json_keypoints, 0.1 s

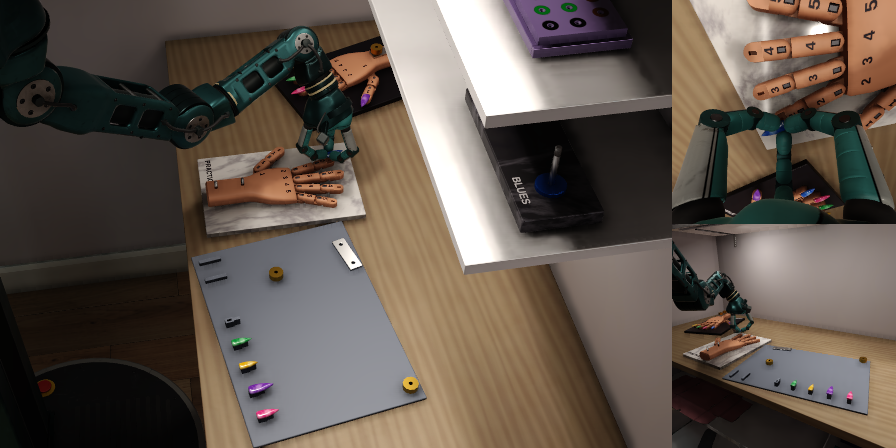R 572 235 37, -1 -2 -100, -70 71 -1, 8, tips 0 -14 136, 8 5 136, -12 7 136. Base. Camera 336 -1238 1389, 12 69 -72, 99 -16 0
{"arm": {"points": [573.3, 236.9, 157.4, 582.1, 224.8, 37.5, 562.2, 244.9, 37.4], "thumb": [0.0, -13.9, 136.1], "index": [8.1, 4.7, 135.7], "middle": [-12.2, 7.0, 136.2]}, "base": [0.0, 0.0, 0.000]}

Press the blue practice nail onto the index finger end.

{"arm": {"points": [572.8, 235.8, 154.3, 580.9, 225.4, 34.4, 563.2, 243.2, 34.3], "thumb": [0.0, -13.0, 135.5], "index": [7.2, 4.7, 135.5], "middle": [-9.4, 6.2, 134.9]}, "base": [0.2, 0.0, 0.000]}
